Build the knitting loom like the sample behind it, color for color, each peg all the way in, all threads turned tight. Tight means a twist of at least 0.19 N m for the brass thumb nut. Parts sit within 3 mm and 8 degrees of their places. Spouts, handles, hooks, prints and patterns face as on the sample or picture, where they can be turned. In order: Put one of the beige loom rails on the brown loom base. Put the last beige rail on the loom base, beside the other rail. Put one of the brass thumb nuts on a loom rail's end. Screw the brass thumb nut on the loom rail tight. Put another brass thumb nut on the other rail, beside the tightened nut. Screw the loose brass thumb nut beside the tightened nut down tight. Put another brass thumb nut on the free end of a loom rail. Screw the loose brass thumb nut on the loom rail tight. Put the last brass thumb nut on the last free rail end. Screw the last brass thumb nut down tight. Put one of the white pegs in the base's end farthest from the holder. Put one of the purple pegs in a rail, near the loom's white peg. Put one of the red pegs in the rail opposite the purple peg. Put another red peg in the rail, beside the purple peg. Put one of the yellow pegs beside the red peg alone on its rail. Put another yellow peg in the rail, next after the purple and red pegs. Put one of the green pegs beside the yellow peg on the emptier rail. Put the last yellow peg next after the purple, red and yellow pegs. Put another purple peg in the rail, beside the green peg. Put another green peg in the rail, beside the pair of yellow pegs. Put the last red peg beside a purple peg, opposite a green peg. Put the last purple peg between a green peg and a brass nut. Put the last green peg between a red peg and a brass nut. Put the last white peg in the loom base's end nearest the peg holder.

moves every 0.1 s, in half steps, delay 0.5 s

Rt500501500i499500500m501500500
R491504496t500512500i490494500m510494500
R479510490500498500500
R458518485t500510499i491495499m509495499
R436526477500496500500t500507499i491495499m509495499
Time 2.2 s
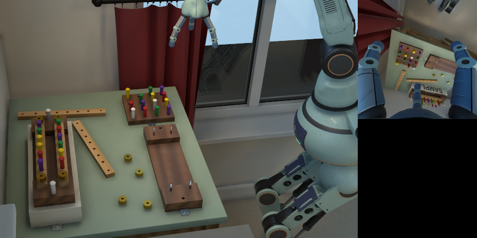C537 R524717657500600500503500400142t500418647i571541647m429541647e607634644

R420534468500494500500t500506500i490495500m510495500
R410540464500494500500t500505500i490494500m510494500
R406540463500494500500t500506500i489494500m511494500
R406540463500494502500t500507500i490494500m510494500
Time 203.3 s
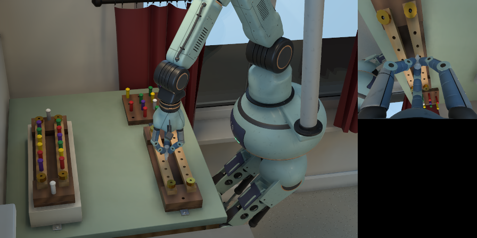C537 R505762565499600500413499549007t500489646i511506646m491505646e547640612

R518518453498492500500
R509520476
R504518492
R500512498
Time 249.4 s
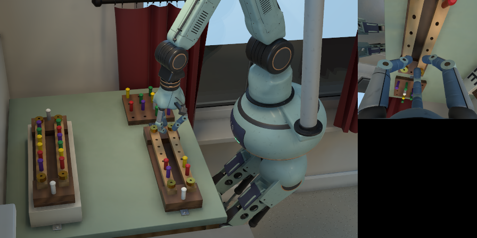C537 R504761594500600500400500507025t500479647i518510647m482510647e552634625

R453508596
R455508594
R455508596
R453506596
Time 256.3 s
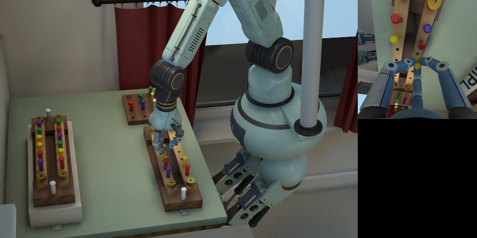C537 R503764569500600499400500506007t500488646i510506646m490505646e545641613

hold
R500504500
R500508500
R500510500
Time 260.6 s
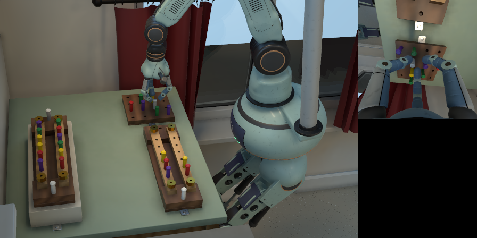C537 R493766642500600499402500519026t500479646i518510646m482510647e547635639

R497512524
R498510512
R498508504
hold
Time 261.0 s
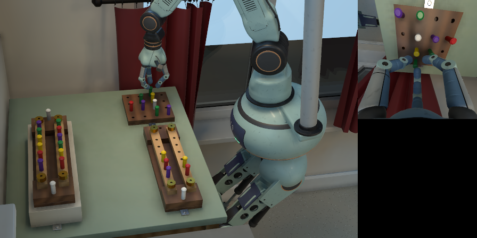C537 R491767663500600499403500522026t500479646i518510646m482510647e542637646

hold
hold
R502510498
R502520498
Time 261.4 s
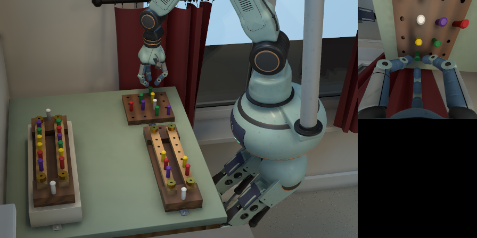C537 R490769670499600500403499523026t500479646i518510646m482510647e540639649

R500526500
R500526500t500504501i497498501m505497500
R500524500
R502520500t500505500i496497500m505497500
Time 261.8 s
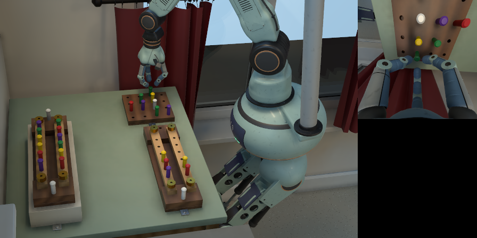C537 R489770670499600500403499523026t500479646i518510646m482510647e539639649

R500510500t500506500i495497500m505497500
Rt500506500i495497500m505497500
Rt500505500i495497500m505497500
Rt500502499m502499499
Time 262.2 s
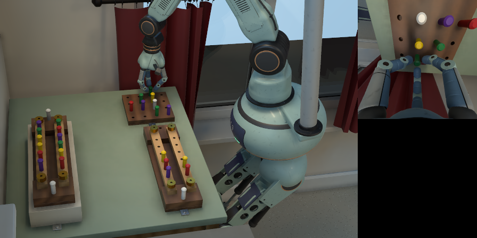C537 R490776670499600500403499523022t500481647i517510647m484509647e536641650

Rt500505497i493496496m508496496
Rt500510494i487493491m514492491
Rt500514492i483490488m518490488
Rt500513493
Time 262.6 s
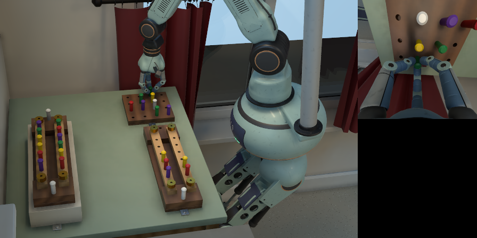C537 R490778670499600500403499523011t500487647i512507647m489506647e534643651

R500498500i484491490
R500484500
R500468500
R502444496
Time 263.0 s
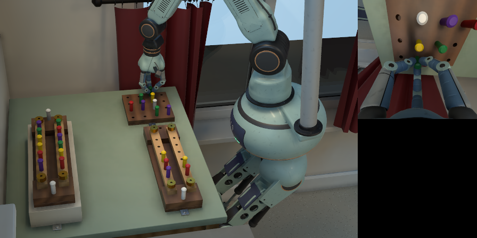C537 R490778670499600500403499523007t500489646i511506647m490506647e534643651

R503428484500500498500
R512434454500498498500
R521456423500496500500
R525476403500496500500
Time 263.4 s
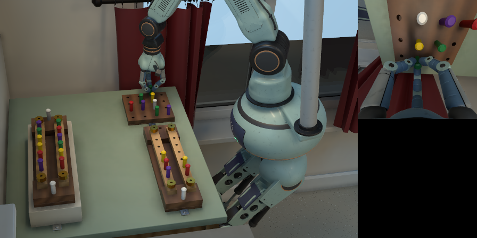C537 R490775670499600500403499523007t500489646i510506646m490505647e535642651

R529492397498496498500
R529500395498494498500
R529500395498494500500
R529500395498494500500
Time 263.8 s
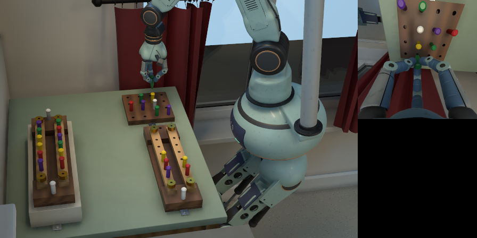C537 R492762663500600500403500522007t500489646i510506646m490505647e545636646

R529500397498494500500
R529500395498494500500
R528500393498496498500
R528502393498496498500
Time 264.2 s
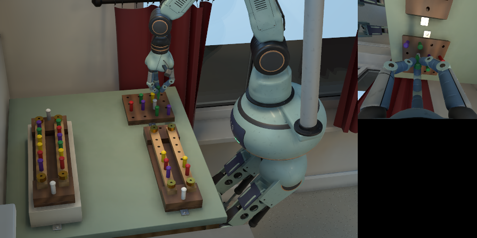C537 R498760640500600501402500519007t500489646i510506646m490505647e554632639

R528502393498494500500
R528500393498494500500
R529500395498494498500
R529502397498494498500
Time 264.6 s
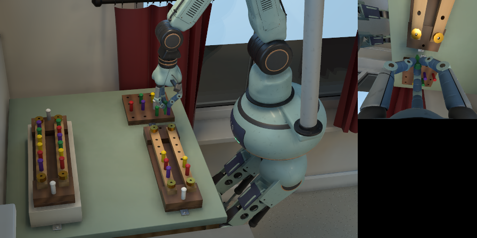C537 R504760618499600501401499514007t500489646i510506646m490506647e557631635

R527504403498496500500
R521504417498496500500
R516506437
R511506460
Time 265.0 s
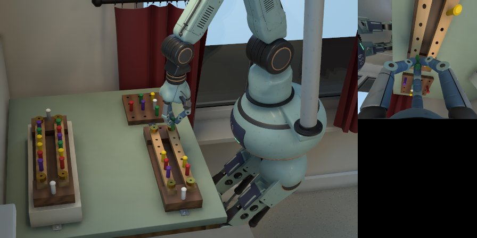C537 R510760595500600501401499511007t500489646i510506646m490506647e557632629

R507506476
R504508488498498500500
hold
R500504500
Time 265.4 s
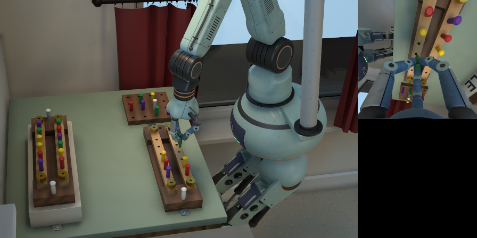C537 R515760576500600501400499507007t500489646i510506646m490506647e554634621

hold
R500500500
hold
R500500500
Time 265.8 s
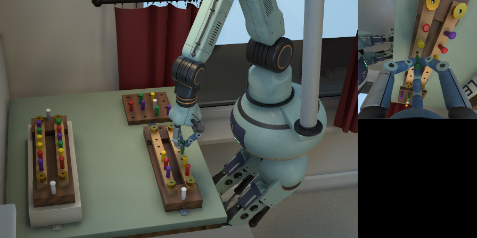C537 R517761572500600500400500507007t500489646i510506646m490506647e553636618

R500510502
R500518502
R500520502
R500516500
R500514500
R500512500
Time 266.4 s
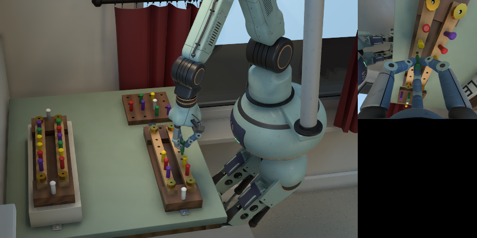C537 R517762571500600500400500506007t500489646i510506646m490506647e553636618

hold
hold
hold
R500502500
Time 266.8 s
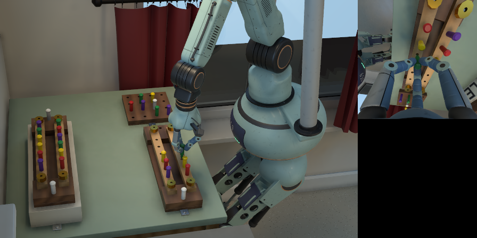C537 R517765572500600500400500506007t500489646i510506646m490506647e551637616

R500506500
R500510500
R500512500
R500512500
R500514500t500511494m516490489
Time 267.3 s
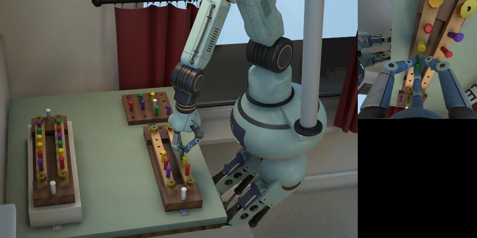C537 R517767572500600500400500506007t500489646i510506646m490505646e550638615

R500516502
R500516502
R500516500
R500518500
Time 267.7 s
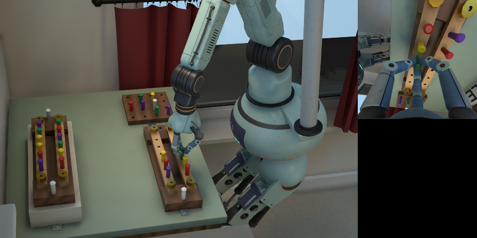C537 R517768572500600500400500506007t500489646i510506646m491505646e550638614

hold
hold
R500508500t500509496i488493493m512493493
R500504500t500503499i496498498m504498498
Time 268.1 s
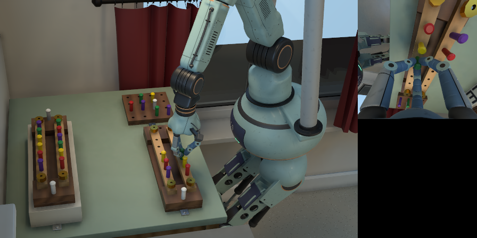C537 R516770572500600500400500506007t500489646i510506646m491505646e549639614

Rt500499500i501500500m499500500
R500502500t500497500i502501500m498501500
R500488500t500495500i504502500m496502500
R500472504t500492500i506504500m493504500
R495456518t500494500m494504500
R489448538500502500500
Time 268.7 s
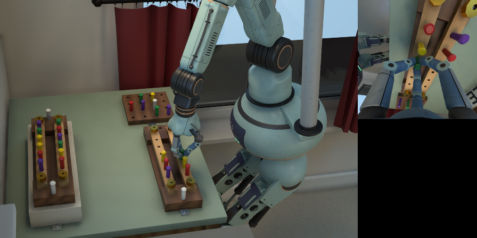C537 R516771572500600500400500506008t500488646i511506646m490505646e549639613

R480464567
R475488591500502498500
R471504601502504498500
R469508603502504500500
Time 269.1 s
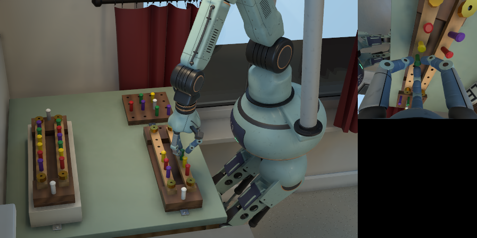C537 R516767572500600500400500506020t500481646i516509646m485508646e550638615

R471510603
R471508601502502502500
R471508601502504500500
R471510601502504500500
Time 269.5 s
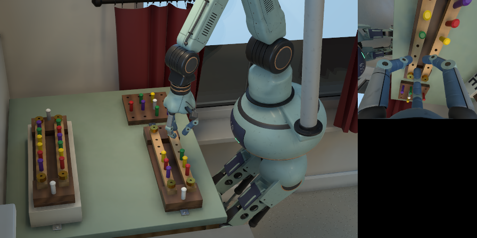C537 R513761585500600499400500507025t500479646i518510646m482510646e555633625

R471510601
R471510603502502500500
R471510601502504500500
R469510601
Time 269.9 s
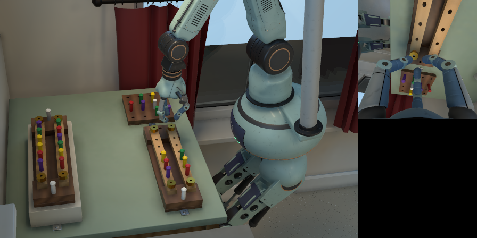C537 R506763610500600499401500510026t500479646i518510646m482510646e555632631

R469510599502502502500
R473512593502502502500
R479512577
R484514559502502500500
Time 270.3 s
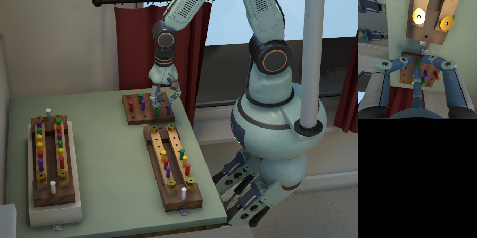C537 R500765632501600499401501512026t500479646i518510646m482510646e552633636

R489514534
R495512518
R498510508
R498508502
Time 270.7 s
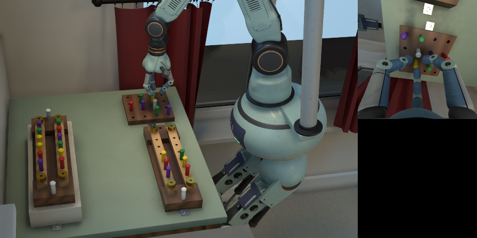C537 R494767652500600499401500514026t500479646i518510646m482510646e546635642

hold
hold
hold
R502510500
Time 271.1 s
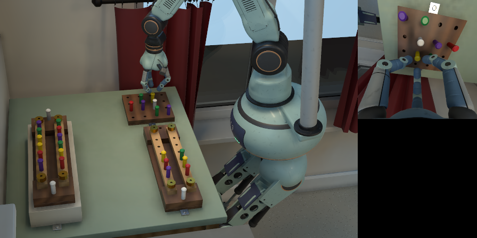C537 R492769659500600500401500515026t500479646i518510646m482510646e542637645

R502520500
R500524500
R500526500t500504500i496498500m504498500
R500524500
R500518500t500504500i496498500
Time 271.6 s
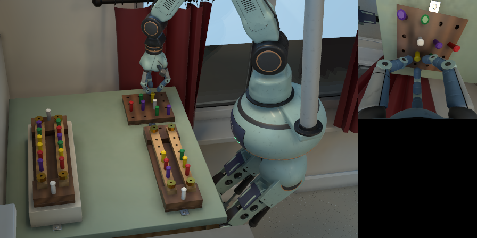C537 R492770659500600500401500515026t500479646i518510646m482510646e541638645

R500510500t500504500i496497500m504498500
Rt500504500i496497500m504498500
Rt500504500i496497500m504498500
Rt500504500i495498500m504498500
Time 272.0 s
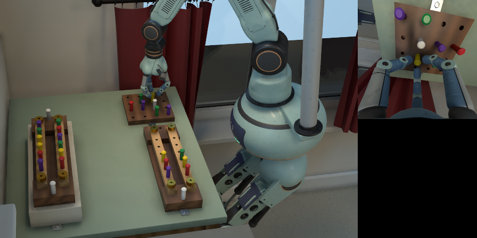C537 R492775659500600500401500515024t500480646i517510646m482510646e538640646

Rt500499500i499500499m501500500
Rt500504498i493496496m507496496
Rt500509495i487493492m513493492
Rt500513494i484491490m516491490
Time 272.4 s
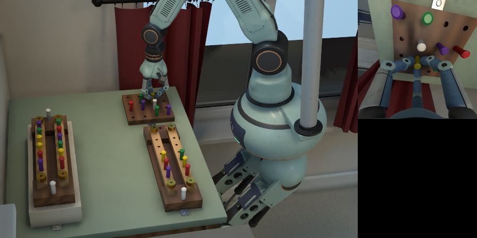C537 R492777659500600500401500515013t500486646i512507647m487507646e535641646

R500498500m515492491
R500486500t500511494
R500470500m514491491
R500448498
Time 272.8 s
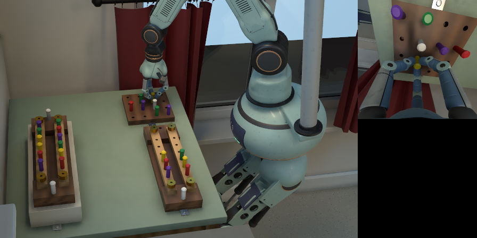C537 R492777659500600500401500515009t500487646i510506646m489506646e536641646

R502434490
R505436460
R506450430500498500500
R509472410
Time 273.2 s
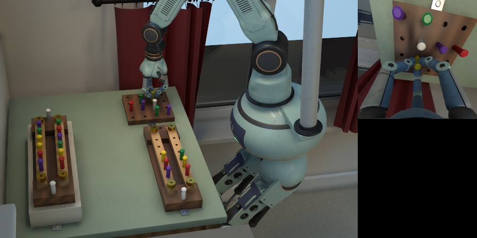C537 R492776659500600500401500515007t500489646i510505646m490506646e536641646

R511490402500498500500
R511500398500496500500
R511500398498496500500
R511500398
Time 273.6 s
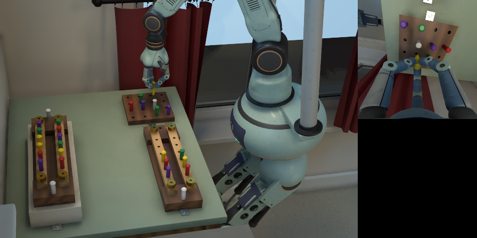C537 R493762654499600500401499515007t500489646i510505646m490506646e547635643

R511500400498498500500
R511502398498496500500
R511502398498496498500
R511500398498496498500
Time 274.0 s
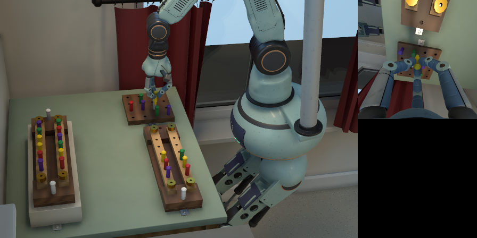C537 R495760632499600501401499512007t500489646i510505646m490506646e552633637

R511500398
R509500402498498500500
R509502408498496500500
R508504426
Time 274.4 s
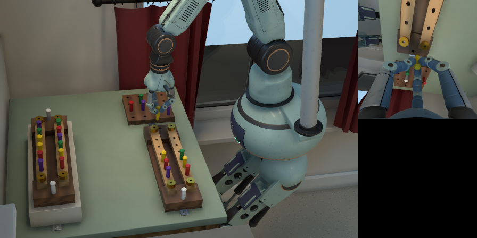C537 R497760610499600501401499510007t500489646i510505646m490506646e552633632

R506506448
R503506468
R501506480
R502506490
